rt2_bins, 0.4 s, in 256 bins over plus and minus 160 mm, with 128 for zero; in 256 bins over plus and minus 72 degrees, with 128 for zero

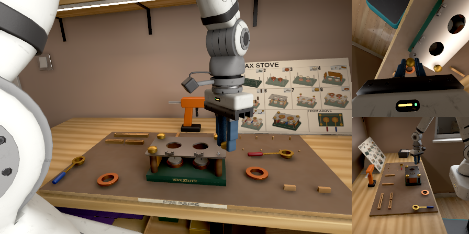R 441 -158 120, -1 0 -100, 72 70 -1, 24. Base. Camera -13 -204 329, 90 33 -30, 32 -94 -6

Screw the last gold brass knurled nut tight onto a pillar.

0 129 140 126 128 128 146 255 128 128 128
